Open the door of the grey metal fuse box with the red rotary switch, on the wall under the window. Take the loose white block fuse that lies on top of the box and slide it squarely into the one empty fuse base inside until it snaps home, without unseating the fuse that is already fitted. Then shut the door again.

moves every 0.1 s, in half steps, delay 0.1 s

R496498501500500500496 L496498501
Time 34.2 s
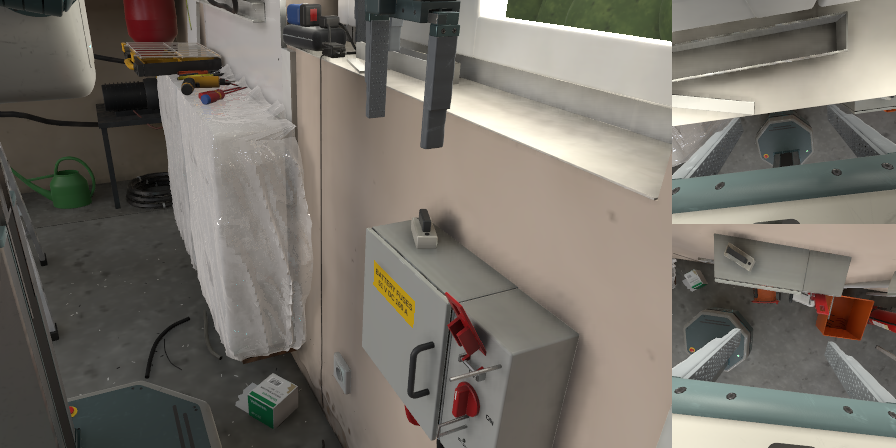C526 R519549416500600500538500408128e454457367 L520542539500600500539500408128e455490592

R497508502501502497500
R497524502502504492492
R498550501501508484500
R497576499503512476489
R497598499503516469500
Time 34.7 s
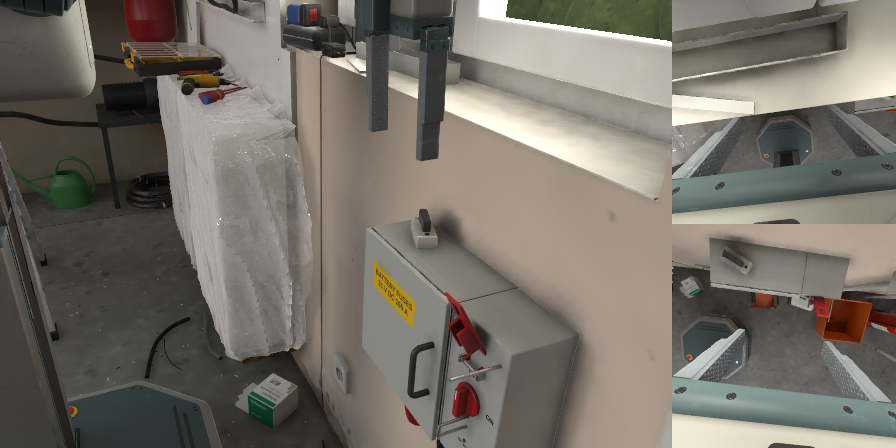C526 R520555416505600501535499406105e453459365 L520542539500600500539500408128e455490591

R497616499504518463489
R497624502506520459500 L497498502
R495630503506520459489
R495630503508520458500
R495630503508522458489
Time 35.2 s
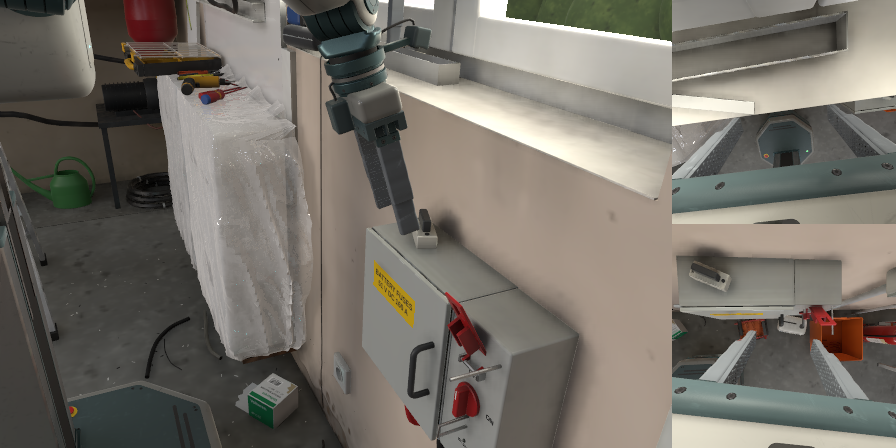C526 R520581416532595501521494402083e451473358 L520542539500600500539500408128e455490591

R497628502506522457500
R498628501506522457489
R498628501505522458500
R497626499505522458491
R494622499503522459500
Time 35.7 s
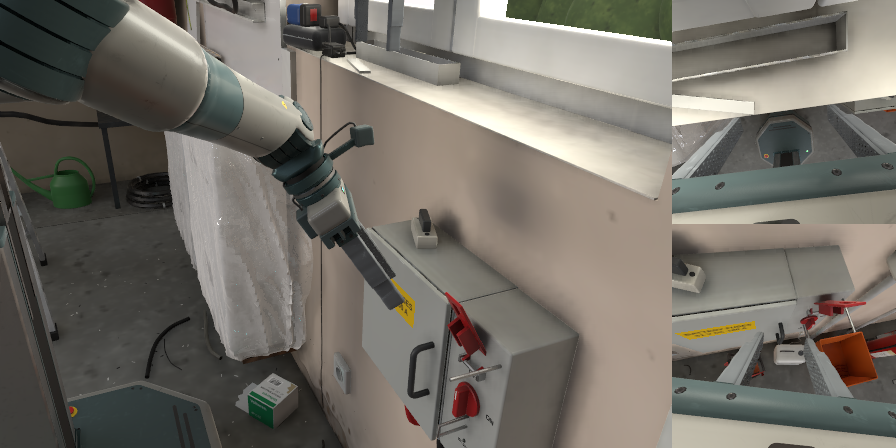C526 R520609416558581498504495400052e447510350 L520542539500600500539500408128e455490592

R493614497504520461496
R492596496502518467500
R493574493502514474500
R494550495500510483500
R495536496501506487500
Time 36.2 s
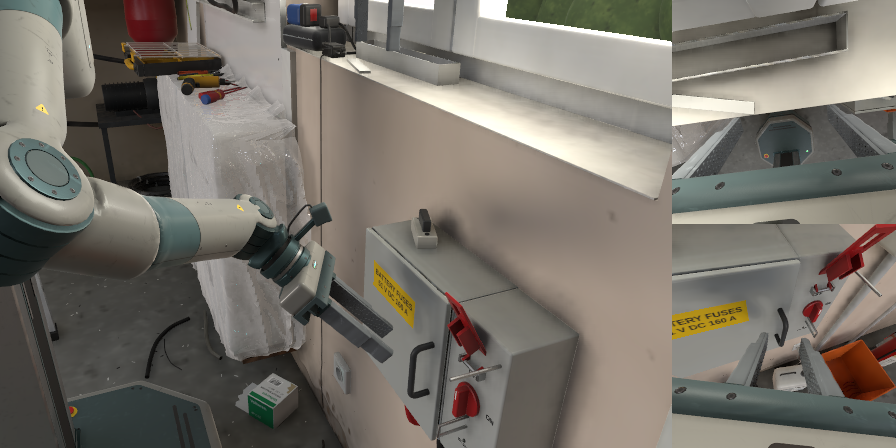C526 R519630416575565492490499400048e434547354 L520542539500600500539500408128e455490592

R496522498499504491500
R497512499499502496497
R497502499499502498497
hold
hold
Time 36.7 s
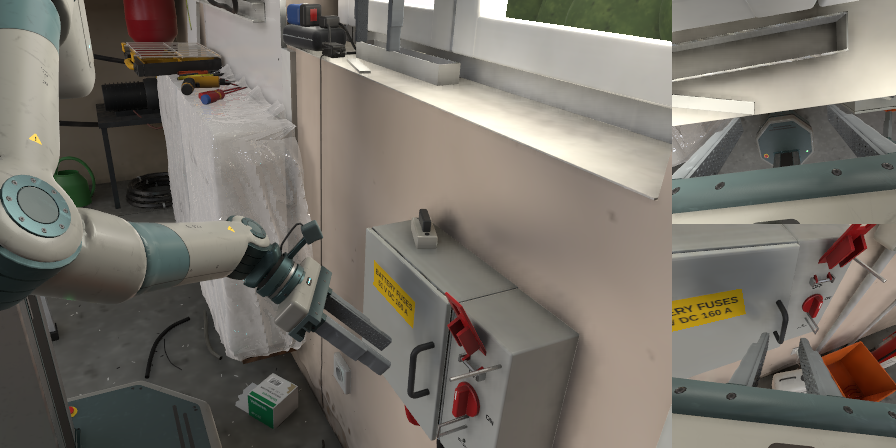C526 R519634416578562490488500401045e429555356 L520542539500600500539500408128e455490591

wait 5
R497496499
hold
hold
R498496501
hold
hold
R512510499502500499495
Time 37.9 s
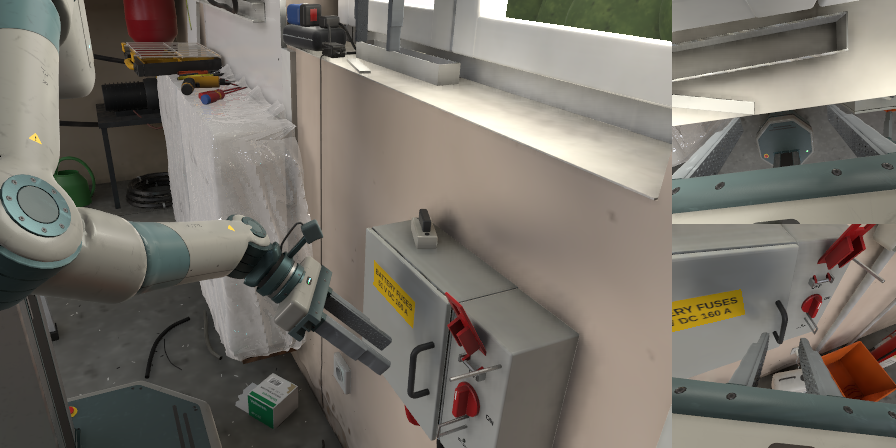C526 R519634415578562490487500401045e429555356 L520542539500600500539500408128e455490591

R527526496502502499487
R543540495
R550544492499502498496
R547540494
R538530495
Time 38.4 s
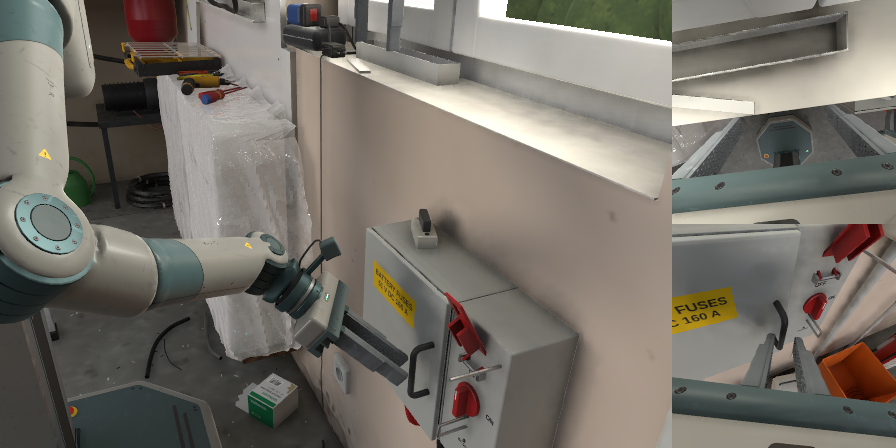C526 R527641414578561489486500401028e429560359 L521542539500600500539500408128e455490591

R520516498
R507506500
hold
R498498501500500500472
hold
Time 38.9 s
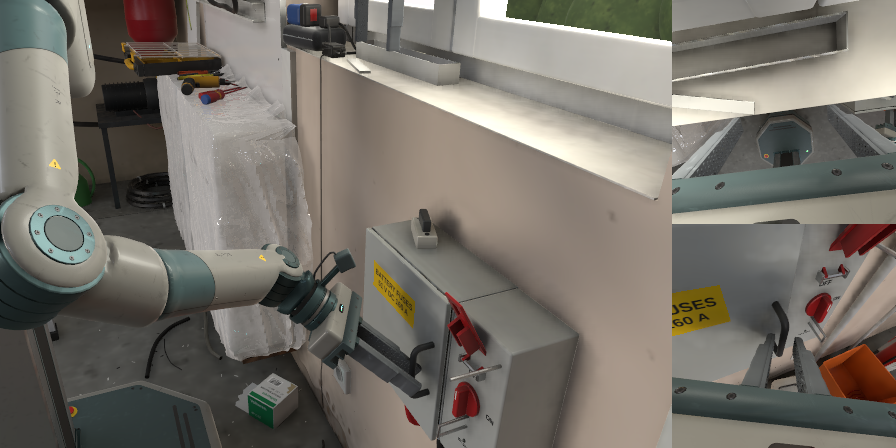C526 R531644414578561489486500401028e430564362 L520542539500600500539500408128e455490591

hold
hold
R497496495
R482496491
R462496487502500499500
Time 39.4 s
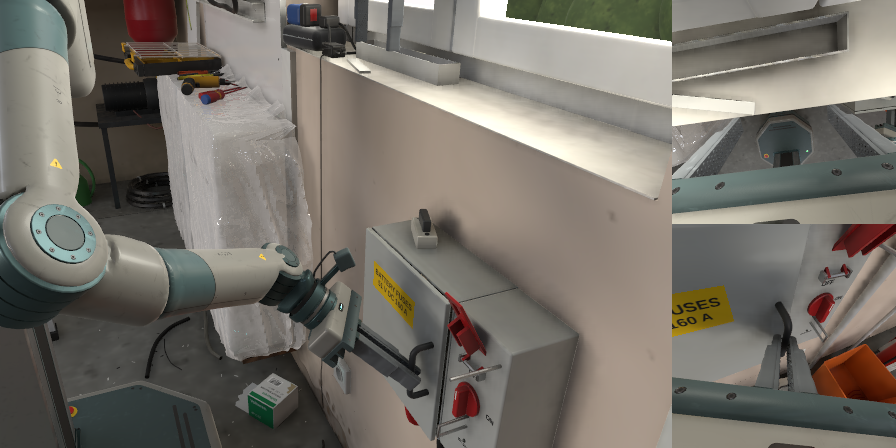C526 R530645415578561489487500401010e430564362 L520542539500600500539500408128e455490591

R432498486502498499500
R406498487500496500500
R382498494500496500500e450470467
R367498505500494500500e446474472
R360498519500494500500e442486479
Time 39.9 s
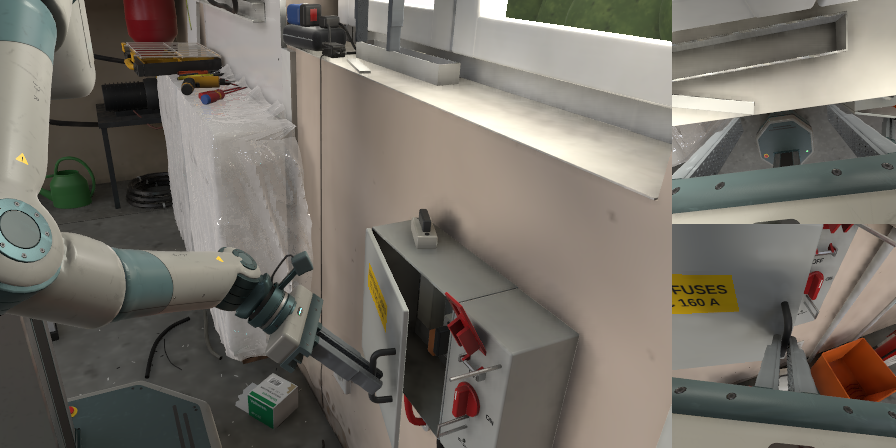C526 R513645413579561491489500401010e423560357 L520542539500600500539500408128e455490591

R360498534e438498487 L497498502
R363498549501492502500
R370500561499492503500
R377500576499492503500
R384500588498492501500e431554533
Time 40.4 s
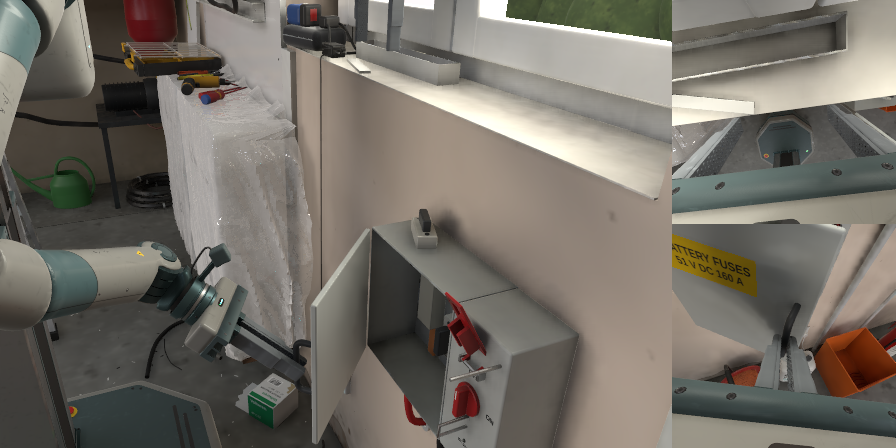C526 R485644421579561495493501400010e408560355 L520542539500600500539500408128e455490591

R394500603498492501500e433564544
R405500612498492501500e438572555
R419500622498492504500
R431500628498490504500
R445500635497490502500e453586591
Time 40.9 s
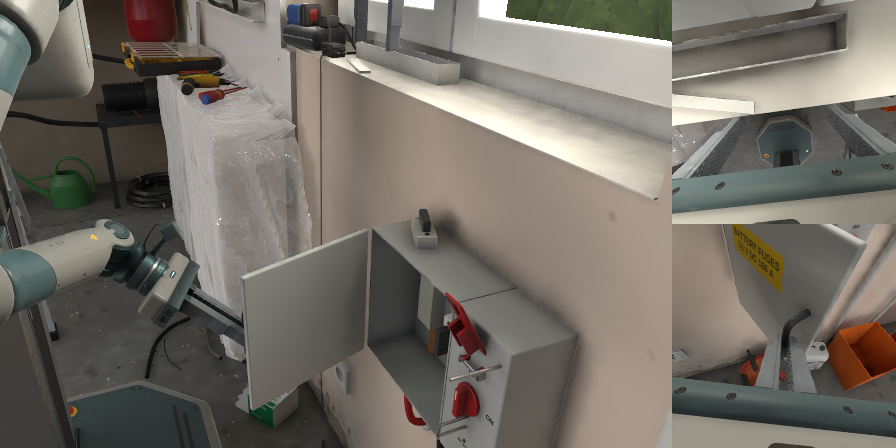C526 R464644443580561498496501400010e392574365 L520542539500600500539500408128e455490591

R459500638498490501500e465586600
R474500630498492501500e478580601
R486500617497492502500e487570594
R493500592e496552576
R497500566e502538555
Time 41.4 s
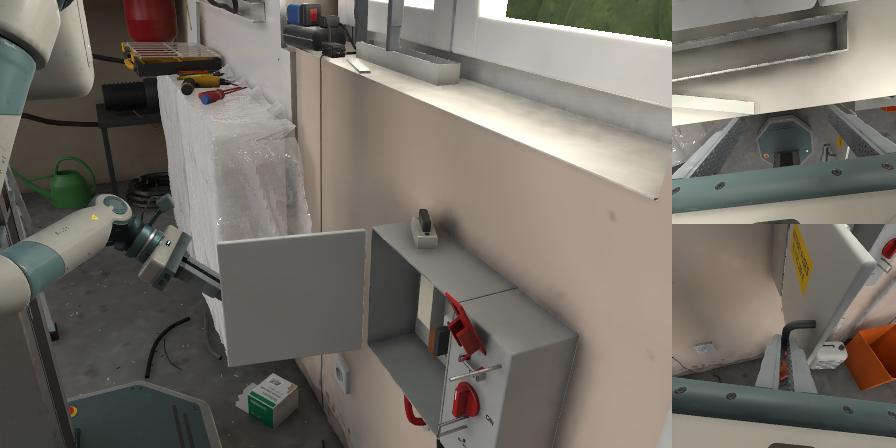C526 R457644470580561502501501400010e383591385 L520542539500600500539500408128e455490591

R499500537e504522534
Re504512517
hold
hold
hold
R498500501497498502516
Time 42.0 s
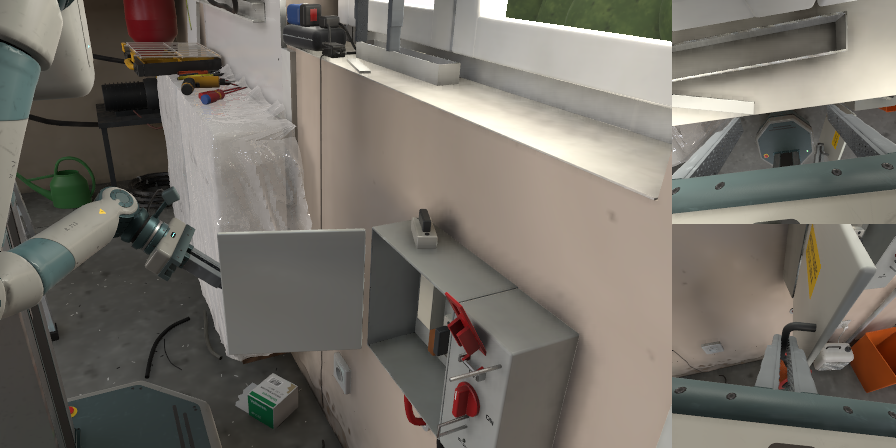C526 R457644476579561503503501400010e383596392 L520542539500600500539500408128e455490591

hold
L497498502
hold
R496498501499500498500
R481496501
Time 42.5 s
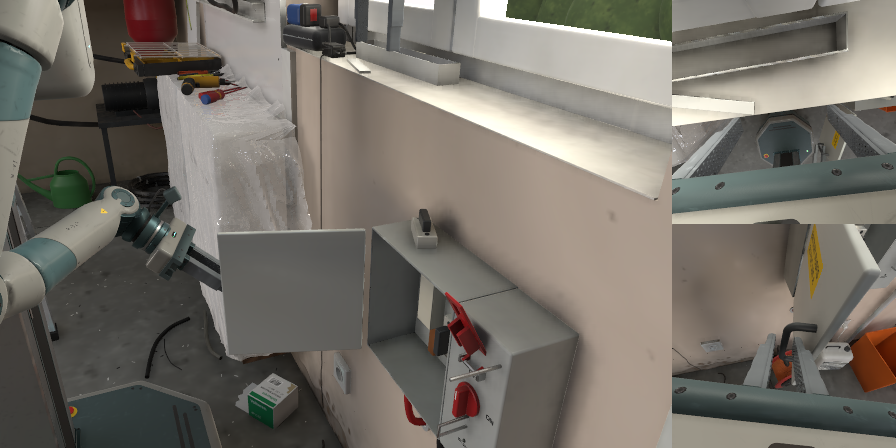C526 R457645476579562503503500400026e384596392 L521542539500600500539500408128e455490591

R461492500
R434486500
R417476497
R425452491499500496500e448478488
R449422487498500490500e460478484
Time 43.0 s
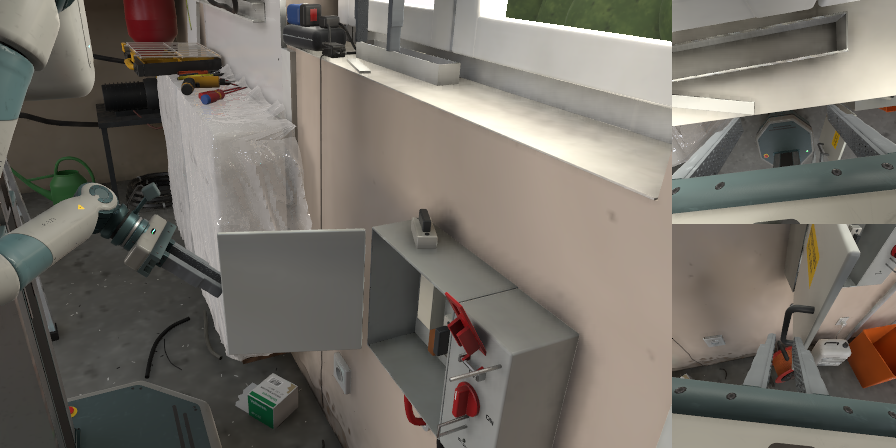C526 R446642475579561503503500400026e376594391 L520542539500600500539500408128e455490591

R488394486496500483500e479486488
R522376490496500476503e493494493
R547368497497496468500e511498492
R560366502500490461509e533498482
R578374504507480454500e571484451
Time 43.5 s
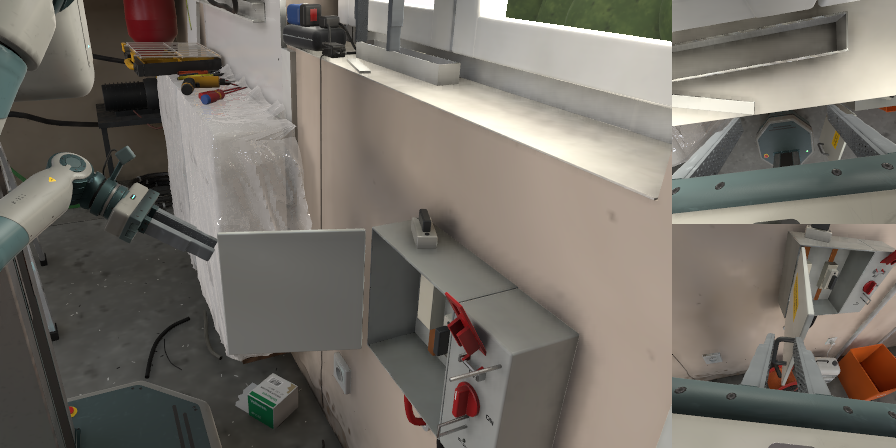C526 R447619473587549503505497400038e372591388 L521542539500600500539500408128e455490591

R598382500515472451508e611464418
R640380491522464444500e660434387
R500508507498498501500
R497514507 L506506508
hold
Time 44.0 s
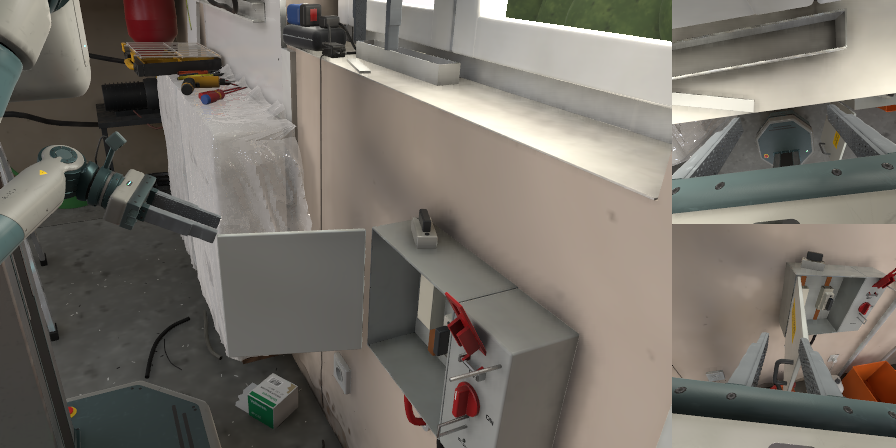C526 R448611473590542507507501400046e374589385 L520541538500600500539500408128e455490590

hold
hold
R497494499503498498500e510500490 L495494496
R494472499505498489500e504494488 L496496498
R501440494508498477500e504490481
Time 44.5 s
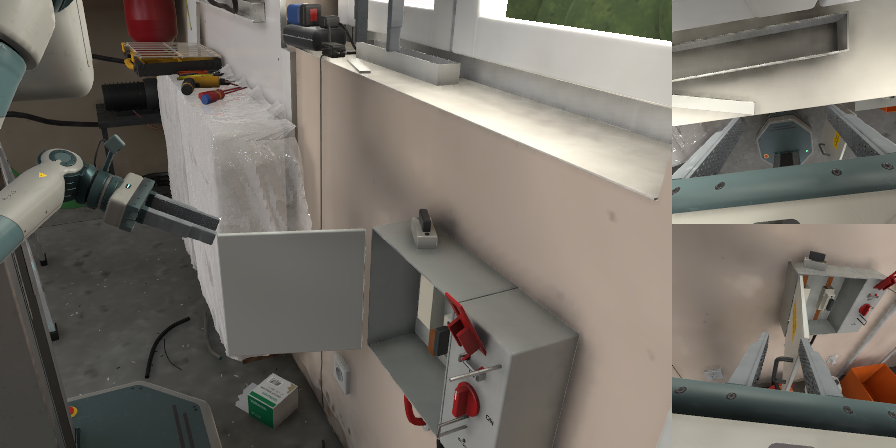C526 R448612473591541507509499400046e374589385 L520542539500600500539500408128e455491591

R509418492506496467500e507484475
R530408484506494459500e534482464
R556410476505492458500e563476454
R584420466505490462500e593468441
R604434460504490468500e612458434
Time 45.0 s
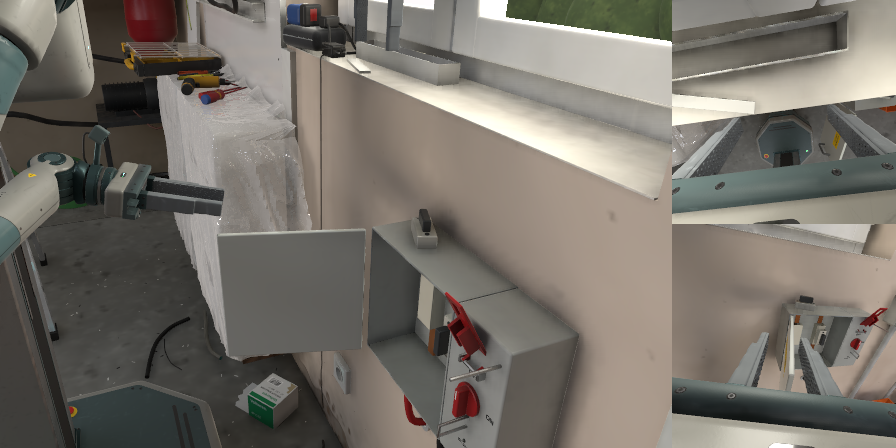C526 R454595470598517512512501401046e378585378 L520542539500600500539500408128e455490591

R615450455504490478500e623448432
R620464456502490489500e626440437
R622476459e625440445
R626486464499496506504e617440458
R629494469498500511500e612446471
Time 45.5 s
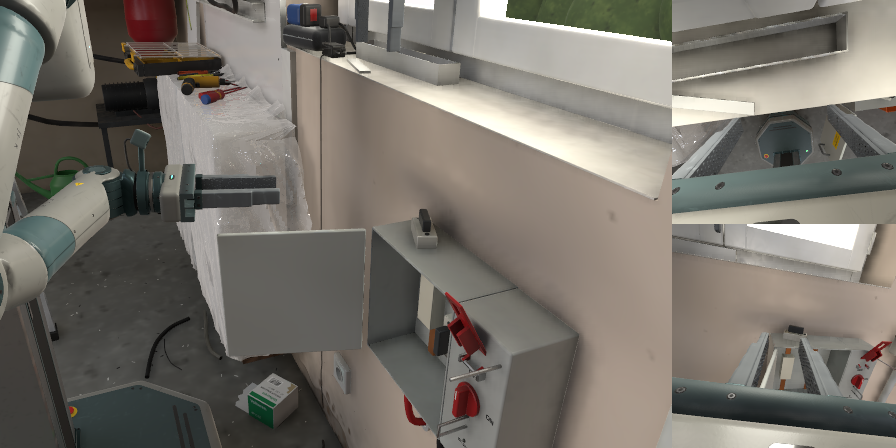C526 R480587460598505520519501402046e403574365 L521542539500600500539500408128e455490591

R631500475495502518508e607452482 L496498501
R631504482494504523500e605460493
R630506488493506529506e603468504
R622508493493508536500e602474514
R609510500494510541505e602480524
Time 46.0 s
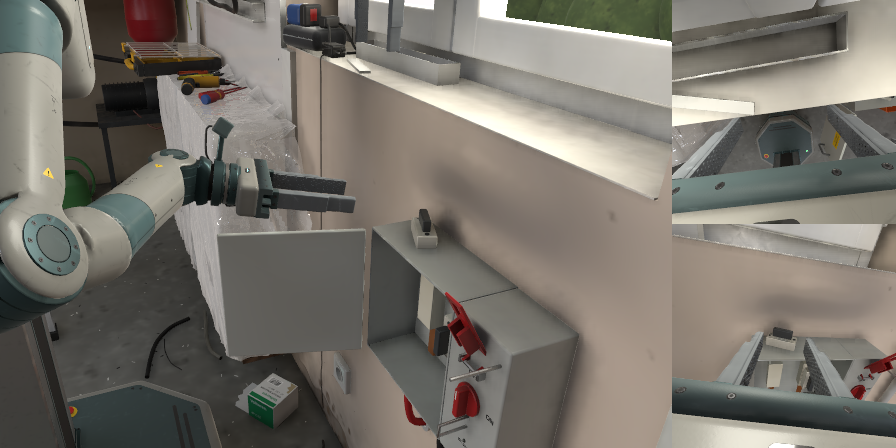C526 R509588456597520517517501402062e426565361 L521542539500600500539500408128e455490591

R591512505495510545500
R572512509493510546505
R554510511494508548500
R539508514494508548505
R529506514495506549500
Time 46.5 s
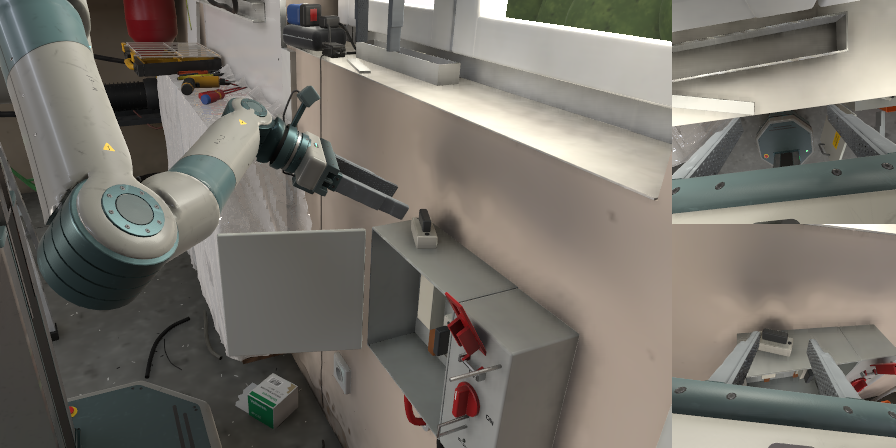C526 R527590457586550509510501400077e446562368 L521542539500600500539500408128e455490591

R523506516497506548505
R519504514497506548500
R515502514497506548505
R512500514497506548500
R509498513499504547500
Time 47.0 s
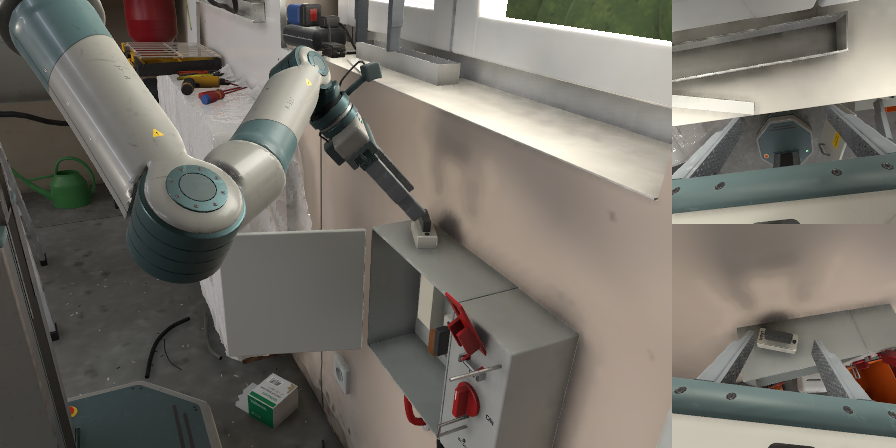C526 R532592459564577503505501400087e461561378 L521542539500600500539500408128e455490591

R506496513499504547500
R504494509499504547500e560482551
R503492508498502543500e556472542
R502492506499502537500e549462529
R499492506499502527500e537464518
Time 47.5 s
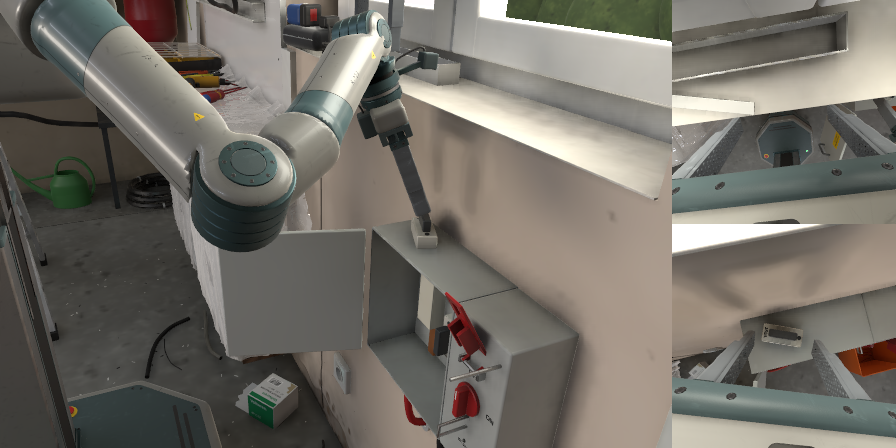C526 R534591461535594501502500400087e474558389 L521542539500600500539500408128e455490591

R498494504500502517500e527470511
R498494504501500509500
R497496502501500504500
hold
hold
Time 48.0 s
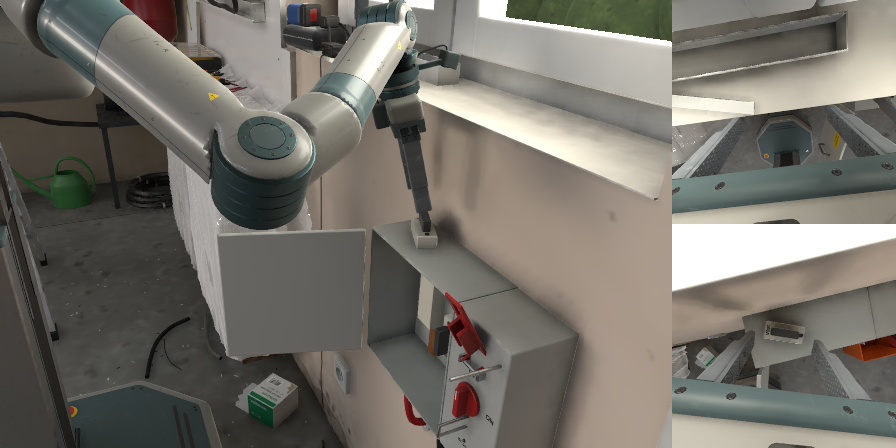C526 R535591462524597501501501400087e479552391 L520542539500600500539500408128e455490591

R498498501
hold
R500506500499502498497
R504522499499504496500
R508536497
R510546498498504497495
R510544498499502498490
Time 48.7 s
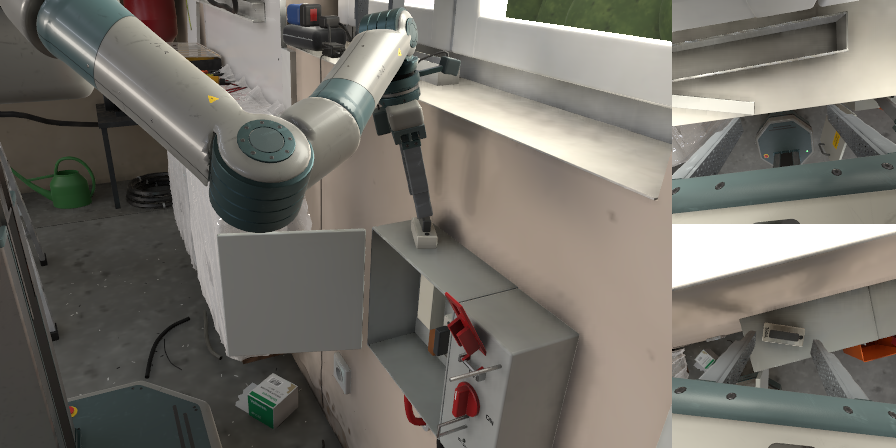C526 R536594462525597500500500400084e478554391 L521542539500600500539500408128e455490591

R508540502
R506528501
hold
hold
R497498499
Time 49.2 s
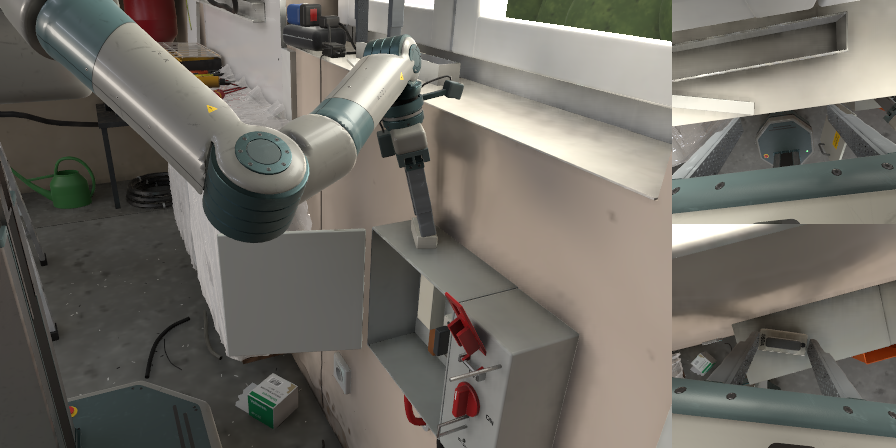C526 R538602461526597500499500400074e477557391 L521542539500600500539500408128e455490591

R497498499500500500460
R497498499500500500460
R498498501500500500460
R497498502500500500460
R497498502500500500490
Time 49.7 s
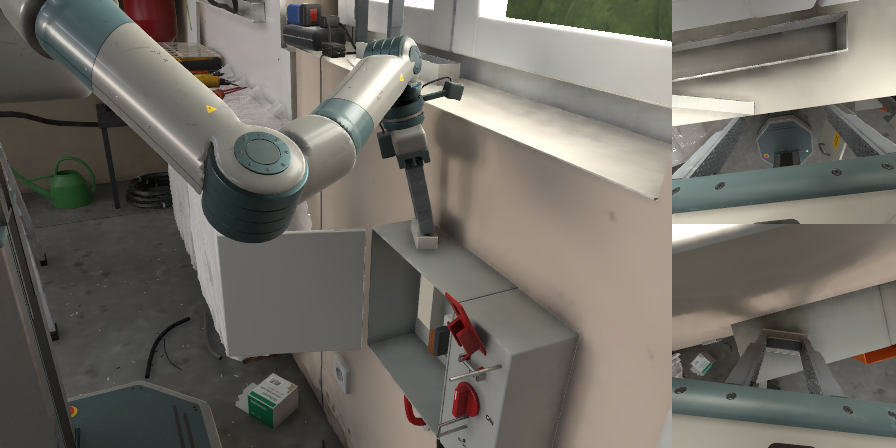C526 R538602461526597500499500400049e476557391 L521542539500600500539500408128e455490591

R497498502500500500490
R497498502500500500490
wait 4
R496486498497492495500
R493474493490482490500
R483458483486468483500
R472450473481458479500
R461450461480452475500
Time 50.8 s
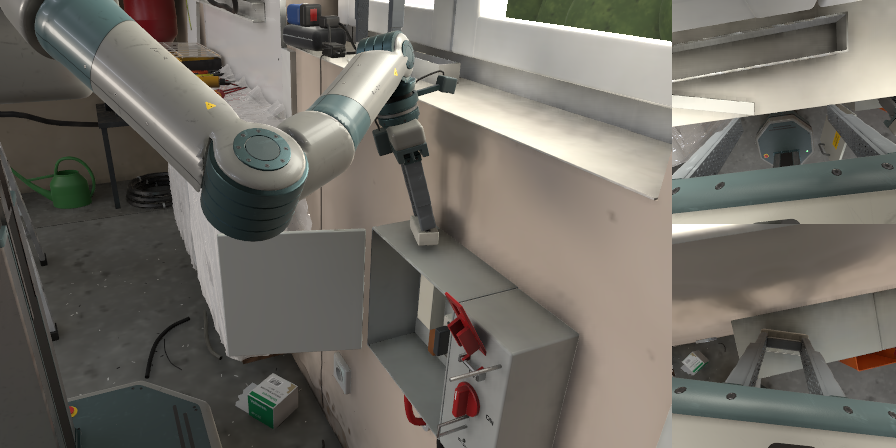C526 R537599460531595498508495400049e476555389 L521542539500600500539500408128e455490591

R454456451479450473500
R449466448478450469500
R450474445479452466500
R449486448481452462500
R450494449483454461500
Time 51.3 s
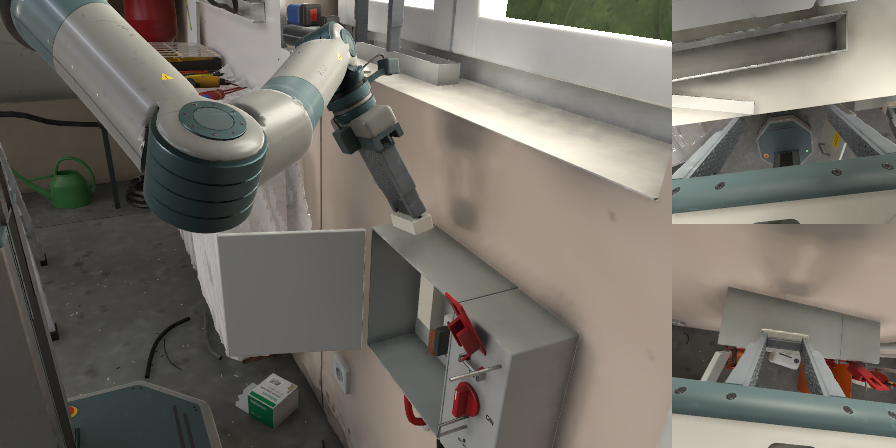C526 R528591450551586498539475411049e467544371 L520542539500600500539500408128e455490591

R452506455481456459500
R455514460483456458500
R459524465484458455500
R461530471482458454500
R464538479482460454500
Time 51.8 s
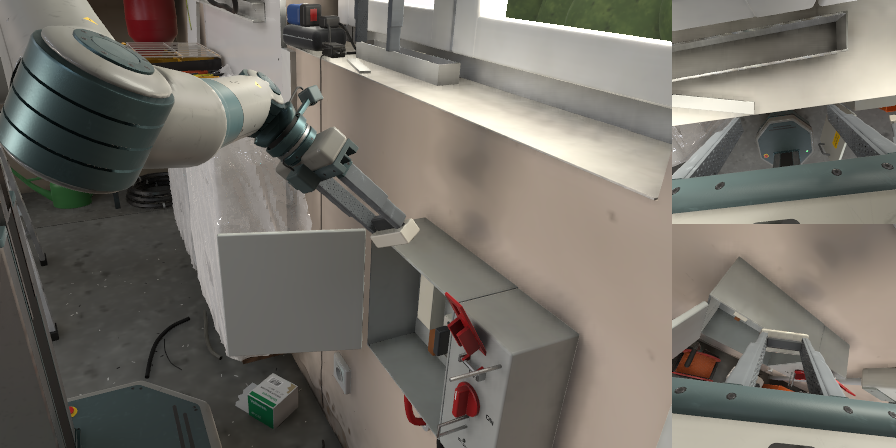C526 R519593440574566509553450431049e451526354 L520542539500600500539500408128e455490591

R467544484481460452500
R470550492480462453500
R473554497479462452500
R475556503476464451500
R477560506476464451500
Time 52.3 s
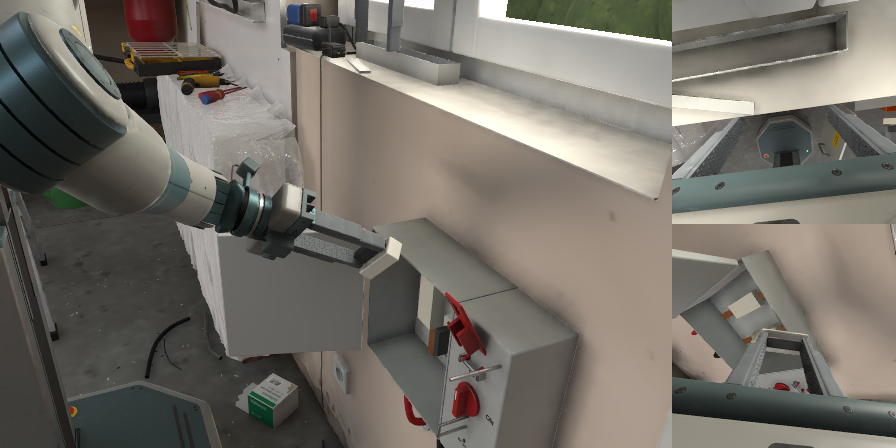C526 R513604436588540525547424455049e444527351 L521542539500600500539500408128e455490591

R479562512474464452500
R484562516472466453500e480580521
R490564521472466453500e487582526
R496564522472466453500
R502562523474468459500
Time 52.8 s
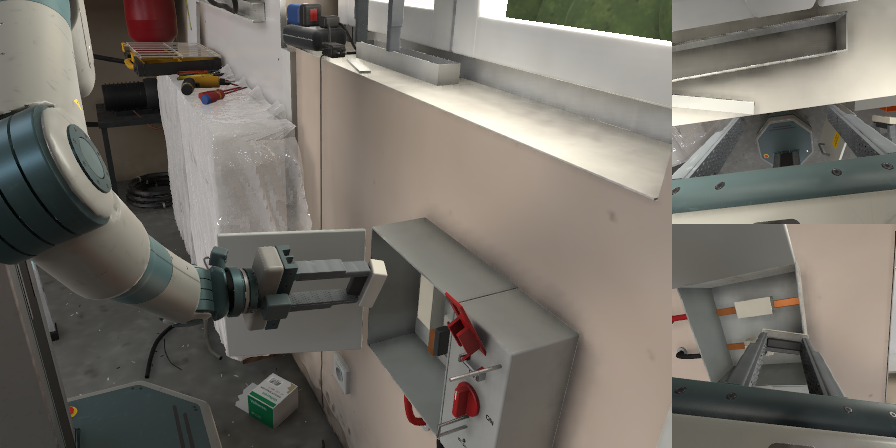C526 R510617438589515543525405481049e439544354 L520542539500600500539500408128e455490591

R504554519478472464500
R509540516483478473500
R508530511489484481500
R505516507493492490500
hold
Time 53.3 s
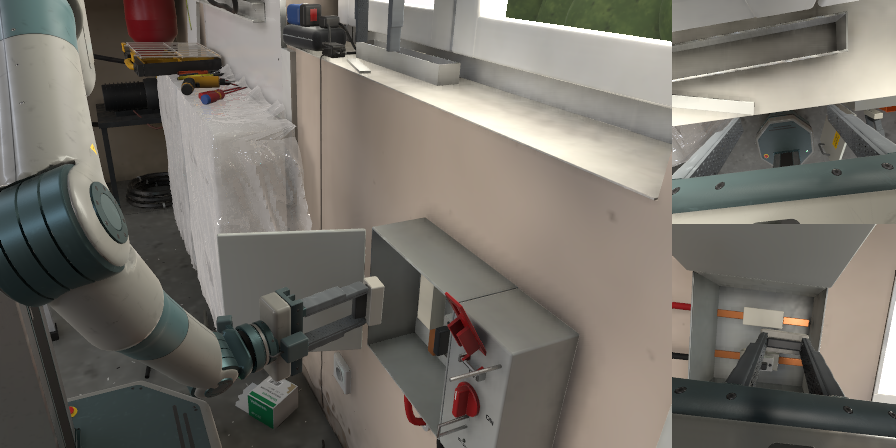C526 R512629442581500559502400498049e438557360 L521542539500600500539500408128e455490591

hold
R497496502
hold
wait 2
R509508516501500497500
R522522531
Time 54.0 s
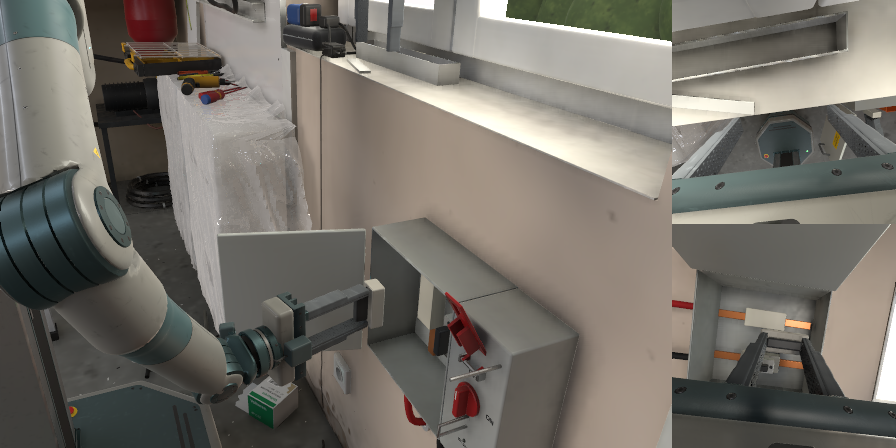C526 R512630442580500560500400500049e438558361 L521542539500600500539500408128e455490591

R538540551
R549550563
R558550567500500500500
R564540560
R562522547
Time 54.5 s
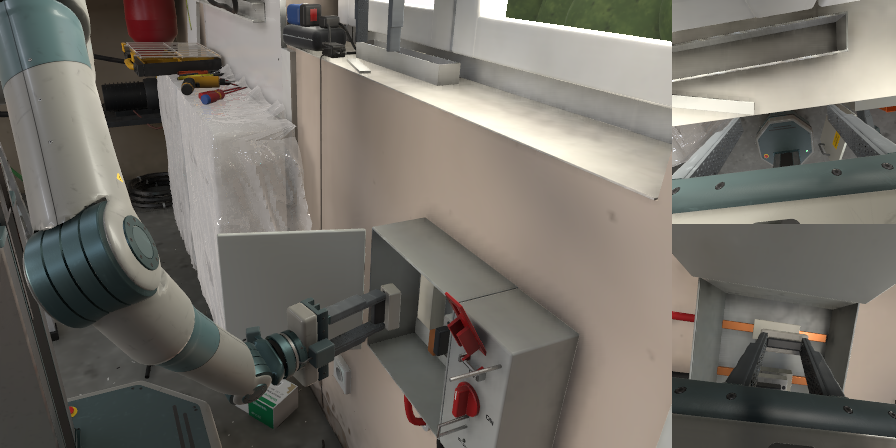C526 R522639454580499560499400499049e440569370 L521542539500600500539500408128e455491591

R554510533
R545500522
R536498517
R529494514
R522496511
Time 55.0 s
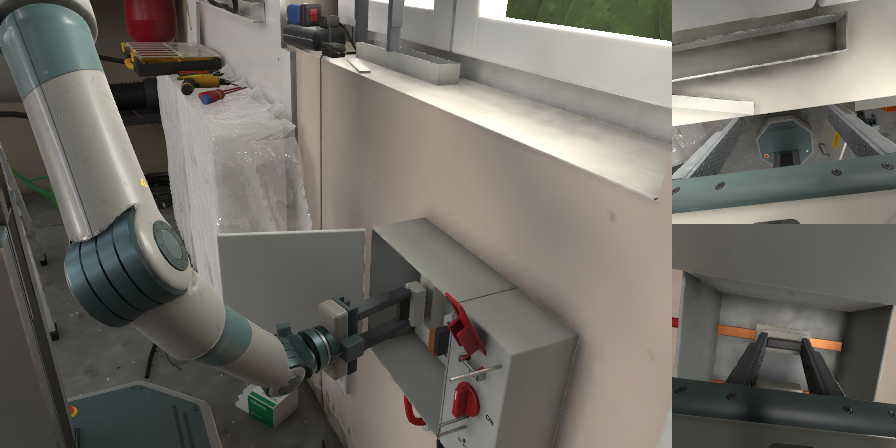C526 R533642460580499560499400500049e445575378 L521542539500600500539500408128e455490591

R520496511
R518496509
R518496509
hold
R511496505
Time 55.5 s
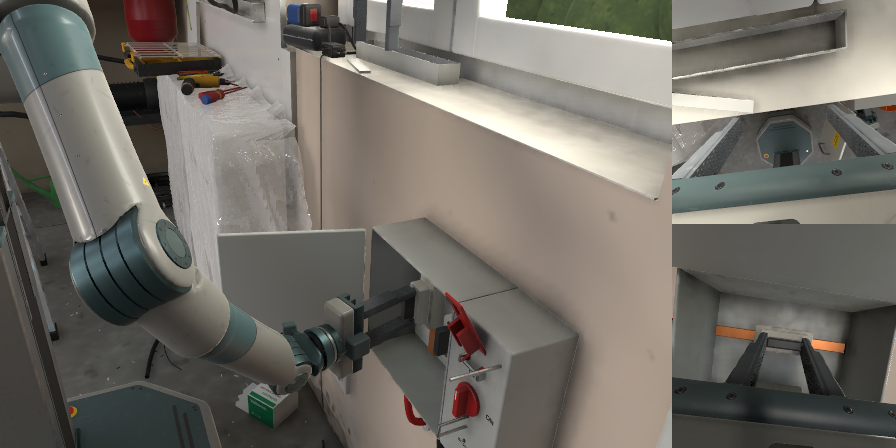C526 R535642461580500561500400500049e447576380 L520541538500600500539500408128e455490591

R504496499
R499496498
R492496496
hold
hold
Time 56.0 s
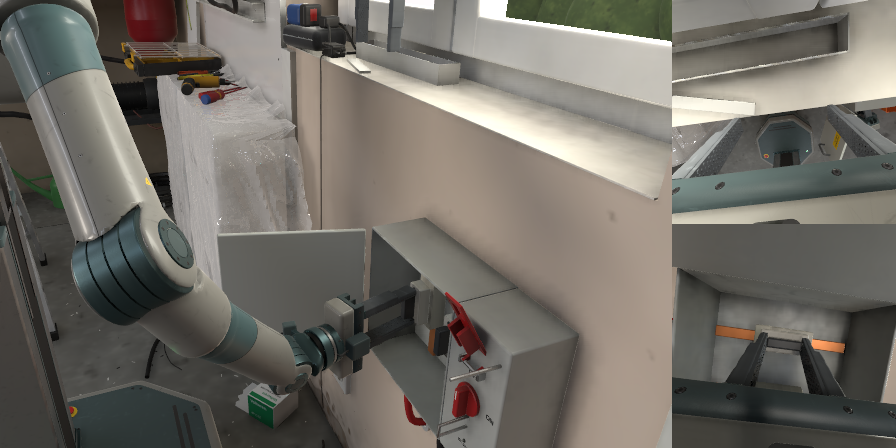C526 R535642461580500561500400500049e447575379 L521542539500600500539500408128e455491591

R493496497 L493496500
hold
R492496496 L494498499
hold
R498496501500500500500 L496498501
hold
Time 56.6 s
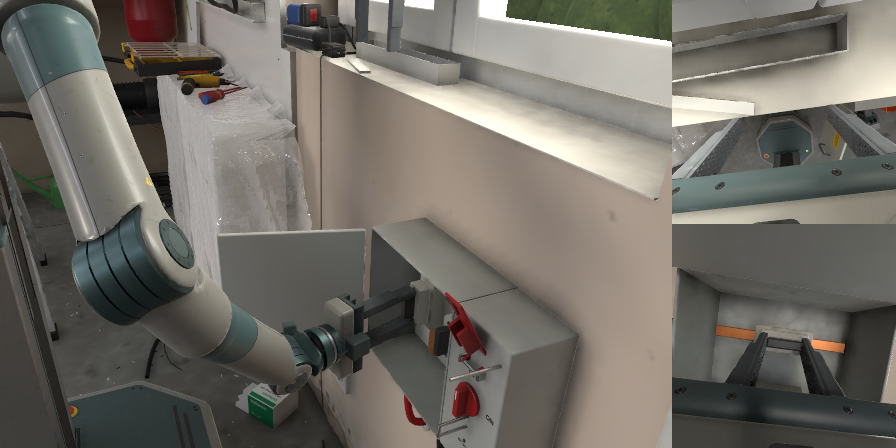C526 R535642461580500561500400500049e446575379 L521542539500600500539500408128e455490591

hold
hold
L497498502
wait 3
R498498501500500500521
hold
